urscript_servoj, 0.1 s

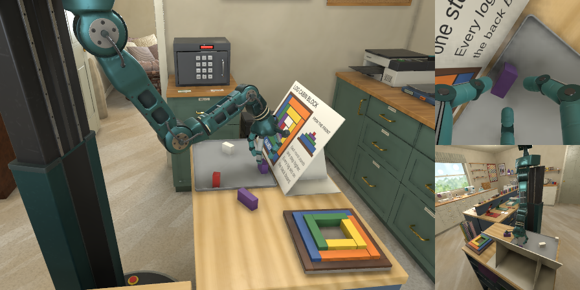R joints -39 22 95 -12 -79 -164, 464 282 65, 0 -1 -100, -93 -37 0, 49, tips 0 -32 153, 28 16 152, -29 17 153. Torso joints 735. Base. Camera 476 -660 589, -16 87 -46, 98 18 0
servoj([-0.6797, 0.3875, 1.6647, -0.2012, -1.3862, -2.8708])
rq_move(171)
set_thumb([0.000, -0.032, 0.153])
set_index([0.028, 0.016, 0.152])
set_middle([-0.029, 0.017, 0.153])
set_torso([0.735])
set_base([0.000, 0.000, 0.0000])

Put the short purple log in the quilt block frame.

servoj([-0.6745, 0.3767, 1.6642, -0.1927, -1.3649, -2.8676])
rq_move(170)
